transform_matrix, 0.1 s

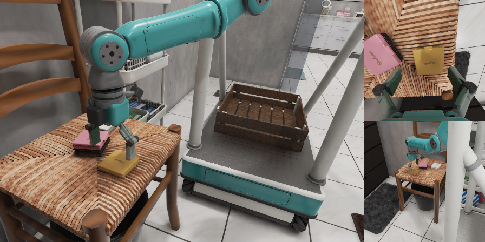R 805 -324 513, 0 0 -100, 10 100 0, 96. Camera 1163 -33 836, -84 -29 -47, -36 93 7
matrix: -0.995 0.096 -0.003 0.805 0.096 0.995 -0.004 -0.324 0.002 -0.005 -1.000 0.513; gripper: 0.096

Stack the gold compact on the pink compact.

matrix: -1.000 0.017 0.003 0.807 0.017 1.000 0.002 -0.316 -0.003 0.002 -1.000 0.504
